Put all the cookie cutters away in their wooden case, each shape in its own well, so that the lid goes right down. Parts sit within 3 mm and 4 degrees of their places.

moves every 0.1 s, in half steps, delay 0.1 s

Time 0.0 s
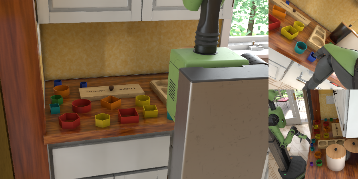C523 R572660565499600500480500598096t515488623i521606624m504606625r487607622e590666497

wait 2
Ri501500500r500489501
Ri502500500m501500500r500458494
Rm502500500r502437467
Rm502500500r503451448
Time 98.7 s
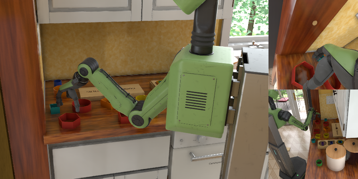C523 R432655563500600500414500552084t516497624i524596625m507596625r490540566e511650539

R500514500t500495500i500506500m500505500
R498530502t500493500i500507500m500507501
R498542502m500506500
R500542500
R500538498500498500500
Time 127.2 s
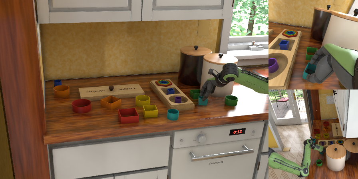C523 R593666623461592502507500600035t516520625i524568625m507572625r490543556e680645607

Rt499506499m500495498
Rt501500500i500499500m500499500
Rt500498500i500502500m500501500
Rt500497500i500503500m500502500
Rt500497500i500505500m500504500
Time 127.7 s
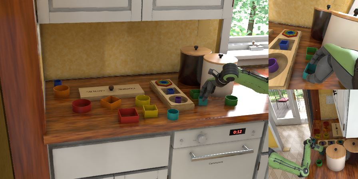C523 R593666623461592502507500600037t516518625i524568625m507573626r490543556e680645607

Rt500494500i500510500m500507500r500499502
Rt499496500m500505500r500499505
Rt499498500r500499505
Rr500499505
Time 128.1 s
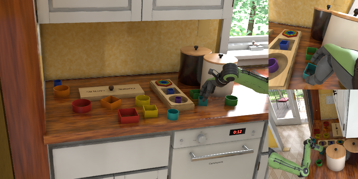C523 R593666623461592502507500600051t516513625i524578625m507579626r490542558e680645607

Rt500501500r500499505
Rr500499504
Rr500499503
R500494500
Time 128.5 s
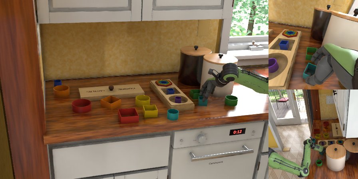C523 R593666623461592502507500600051t515514625i524579625m507580626r490541565e680645607

R500482500500502500500
R500466500500506500500
R500454498500508500500
R500454498500508500500
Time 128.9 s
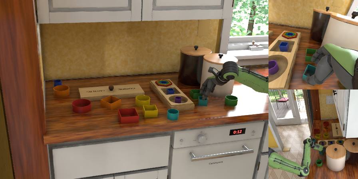C523 R593663624462592503509500600051t515514625i524579625m507580626r490540566e678645607

R500462500500506500500
R500476500
R500488500
hold
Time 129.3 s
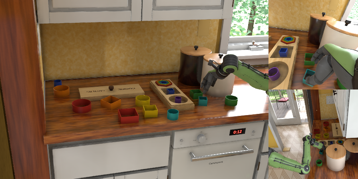C523 R592655623461592505513500599051t515514625i524579625m507580626r490540566e674642607

hold
Rt500497500i500503500m500503500
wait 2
Ri500501500
hold
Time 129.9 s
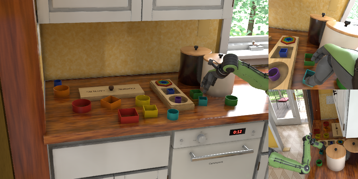C523 R593654623462592505513500599056t515511625i524582625m507583626r490540566e674642607

hold
B499500501
B493500509
B482500525
R502498498 B468499544
B457498559
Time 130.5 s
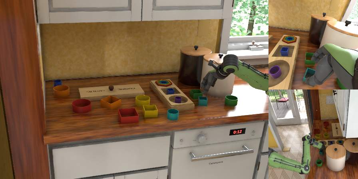C523 R592655621462592504510500599057t515511625i524582625m507583626r490540566e675642606

B450497568
R502498500 B448497571
R498500500 B450497569
B456497561
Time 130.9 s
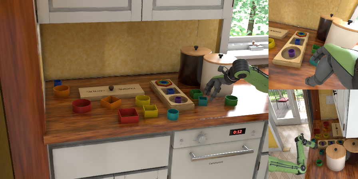C523 R594654598461592497492500600057t515511625i524582625m507583626r490540566e677642599

B465498548
B477499530
R498502500
R496504502
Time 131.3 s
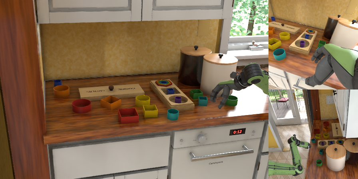C523 R599654580462592491478500598057t515511625i524582625m507583626r490540566e680642593

hold
hold
hold
hold
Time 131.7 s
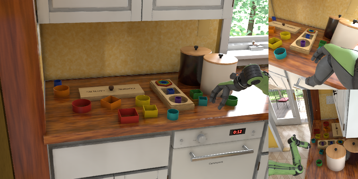C523 R598655580462592491478500598057t515511625i524582625m507583626r490540566e680642593

hold
hold
R497500512502506496500
R495498527501512492500
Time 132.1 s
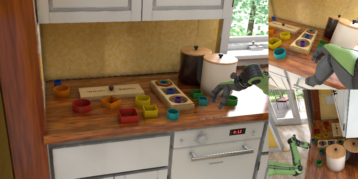C523 R598655581462592491478500598057t515511625i524582625m507583626r490540566e680642593

R491498545503520488500
R486498562502526484500
R484498578506524479500
R483498590508520477500
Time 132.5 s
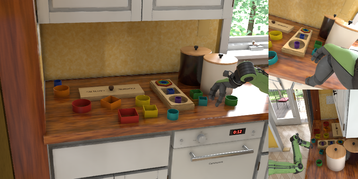C523 R597655589469595497491500600057t515511625i524582625m507583626r490540566e676639593

R483498592504520476500
R485498588498522476500
R483498586498514476500
R485498586498502478500
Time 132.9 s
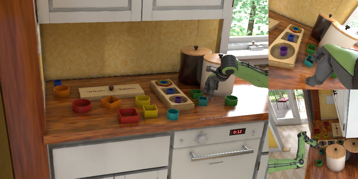C523 R594655607486599502505499600057t515511625i524582625m507583626r490540566e668631594

R489498571498494482500
R493498551499490488500
R497500526
hold
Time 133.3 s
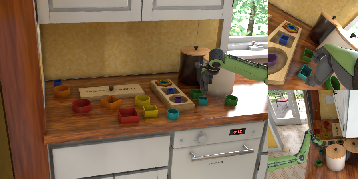C523 R592654622500600499504501600057t515511625i524582625m507583626r490540566e664623595

hold
hold
hold
hold
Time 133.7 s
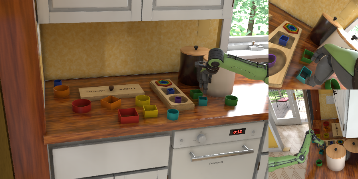C523 R592654623500600500503500600057t515511625i524582625m507583626r490540566e664623596

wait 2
R502514500500500500500i500501500
R504532500500502500500
R504544498
R502546500
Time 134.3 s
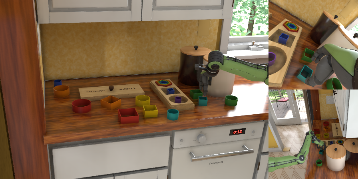C523 R592659623500600500504500600057t515511625i524583625m507583626r490540566e664624596

R502540500
R502534500
R500524498500498500500
R500516498
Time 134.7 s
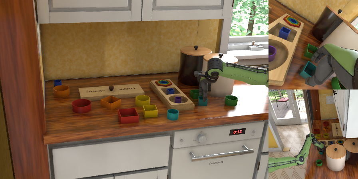C523 R592667623500600500504500600057t515511625i524583625m507583626r490540566e666627595

hold
R500502500
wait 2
Rt500504500i500496500m500495500
Ri500495500
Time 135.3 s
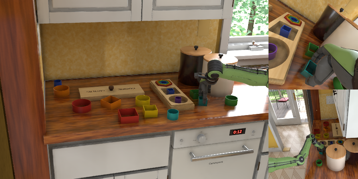C523 R592668623500600500503500600057t515511625i524583625m507583626r490540566e666628594

Rt500504500i500495500m500494500
Rt500504500i500495500m500494500
Rt500504500i500495500m500494500
Rt500504500i500495500m500494500
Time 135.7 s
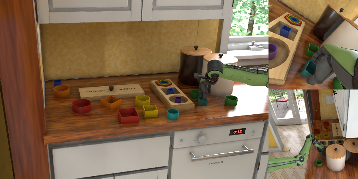C523 R592668623500600500503500600046t515516625i524577625m507576626r490540566e666628594

Rt500505500i500495500m500494500
Rt500500499i500495500m500499499
Rt500503499i500499500m500498499
Rt500509499i499499500m499496499r500500499
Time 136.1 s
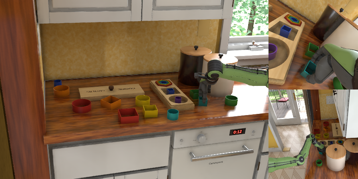C523 R592668623500600500503500600040t515517625i524572626m507571626r490540566e666628594

Rt501514498i499497499m499494498r500500497
Ri499495499
R500498500t501513498i500494499m500492498r500500497
R500488500r500500497
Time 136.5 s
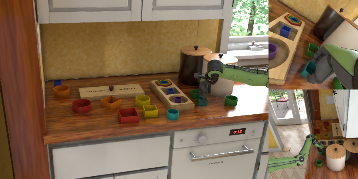C523 R592668623500600500503500600038t515519624i523573625m506571625r490540564e666628594

R500476500500502500500t500513498r500500497
R500460500m500493498r500500497
R500452498
R494452497500494500500r500501497
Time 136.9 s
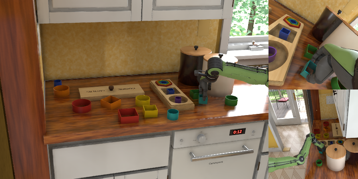C523 R592664623500600500504500600038t515519624i524572625m506571626r490540560e665626595

R487460495500488500500
R478472496500478500500
R467482493500470500500r500501499
R461492492500468500500
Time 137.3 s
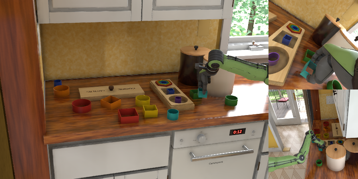C523 R590655622500600500496500600038t515519624i524572625m507571626r490541557e664623595

R459498490500468500500
R457500490500468500500
R455498489500466500500
R453500489500466500500
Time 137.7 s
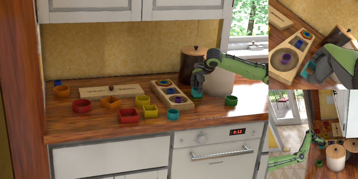C523 R581654621500600500473500596038t515519624i524572625m507571626r490542556e661622593

R453500489500468502500
R461498492500474502500
R471498493500482502500
R483500496500490500500
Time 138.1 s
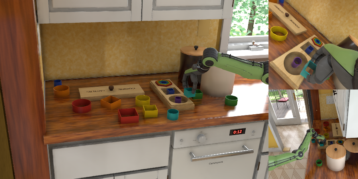C523 R572654619500600500452500588038t515519624i524572625m507571626r490542556e657619589

hold
hold
hold
B504500497
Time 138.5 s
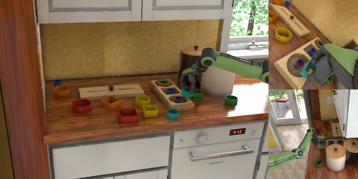C523 R570654619500600500448500586038t515519624i524572625m507571626r490542556e656618588

B514500490
B529500480
R496502500500500500500 B544499473
R492504499 B555499467
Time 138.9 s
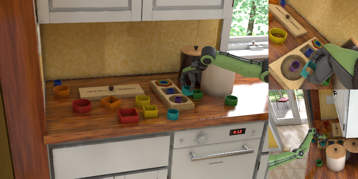C523 R570654624500600500452500588038t515519624i524572625m507571626r490542556e654618591

B560499462
B561499460
R504500502 B557499460
B550499464
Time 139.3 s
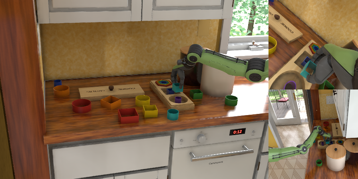C523 R559654636500600500462500592038t515519624i524572625m507571626r490542556e640618594

B538500472
B523500483
R504496498
hold
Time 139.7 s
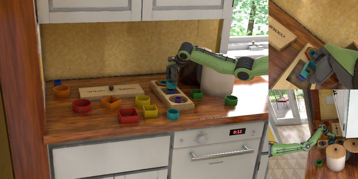C523 R553655646501600500469500595038t515519624i524572625m507571626r490542556e631618597

hold
Rt502513498i499494499r500501499
hold
hold
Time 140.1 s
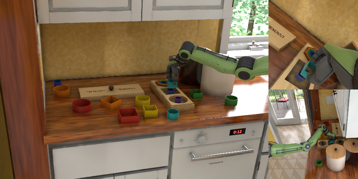C523 R554654646500600500469500595038t515519624i524572625m507571626r490543556e631618597

hold
hold
hold
hold
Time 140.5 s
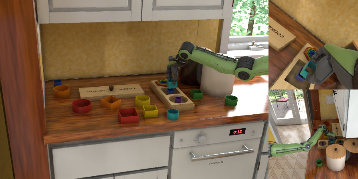C523 R554654647500600500469500595038t516519625i524572625m507570626r490543555e631618598

R493506493502494500500
R488512485504488500500
R491514487504490500500
R495512492t500513498
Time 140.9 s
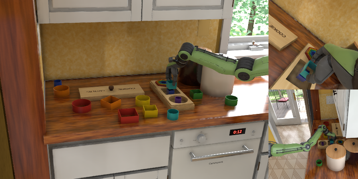C523 R553656646500600501466499594038t516519625i524572625m507570626r490543555e631619597

R498516498
R500520498500500500500
R500522500
R500520500
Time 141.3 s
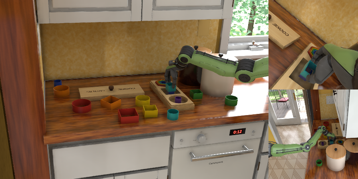C523 R552659645500600502464498593038t516519625i524572625m507570626r490543555e632621596

R500520500500500500500
R500520498
R500516498
R500510500
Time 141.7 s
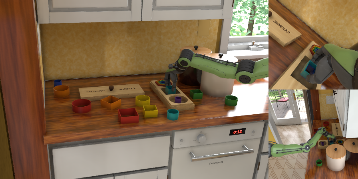C523 R552663645500600502464498593038t516519625i524572625m507570626r490543555e632622596

R500504500
hold
hold
R500500500500500500500
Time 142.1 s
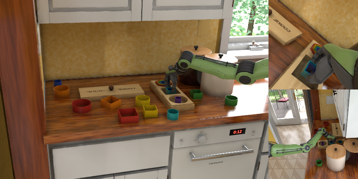C523 R552665645500600502464498593038t516519625i524572625m507570626r490543555e632622596

Rt500510499i500495499m500495499
Rt500503500i500498500m500498500
Rt500499500i500501500m500501500
Rt500498500i500502500m500502500
Rt500497500i500504500m500503500
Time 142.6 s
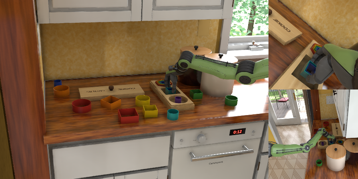C523 R552665645500600502464498593041t515517625i524573626m507572626r490543555e632622596

Rt500496500i500505500m500504500
Ri500506500m500508500r500498504
Rm500506499r500499505
Rr500499506
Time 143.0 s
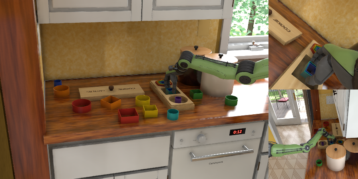C523 R552665645500600502464498593051t515513625i524579626m507578626r490542558e632622596

Rt500500499r500499506
R500498500t500501500r500499505
R500488500r500499503
R500476500500502500500
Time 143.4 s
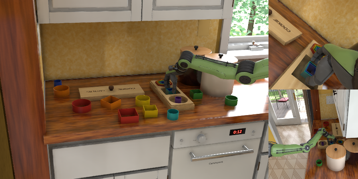C523 R552665645500600502464499593052t515513624i524580626m507580625r490541565e632622596

R500464500
R502458496500504500500
R510460481498508500500
R519470466498514498500
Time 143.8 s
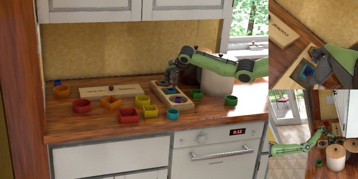C523 R553657644499600501466498594052t515514625i524580626m507580625r490540566e632621597

R517484472498510498500
hold
hold
hold
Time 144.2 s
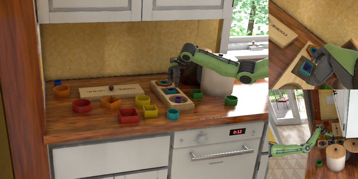C523 R555654640500600500471500596052t515514625i524580626m507580625r490540566e633622597

hold
R500500498
hold
R500500498
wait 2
B496500500
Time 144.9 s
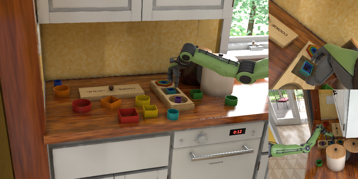C523 R555654640500600500471500596052t515514625i524580626m507580625r490540566e633622597

B484500499
B467500498
B453500499
R510492501 B446500500
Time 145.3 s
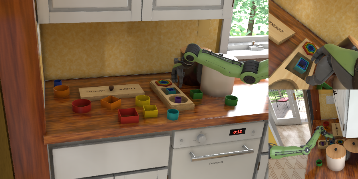C523 R564655642501600500472500596052t515514625i524580626m507580625r490540566e640622598

B447500499
B456500499
B471500500
hold
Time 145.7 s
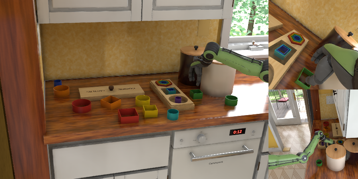C523 R586654646500600500472500596052t515514625i524580626m507580625r490540566e661622602

hold
hold
hold
hold
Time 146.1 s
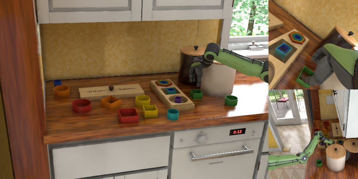C523 R585655645500600500471500596052t515514625i524580626m507580625r490540566e663622602

hold
hold
hold
hold
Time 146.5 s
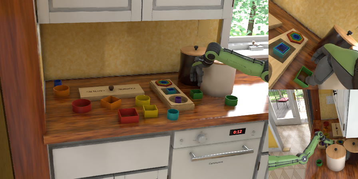C523 R586654646500600500472500596052t515514625i524580626m507580625r490540566e663622602

hold
R506514495500502500500t500498500i500501500m500502500
R507530491500504500500t500492500i500508500m500508500
R507542491i500507500
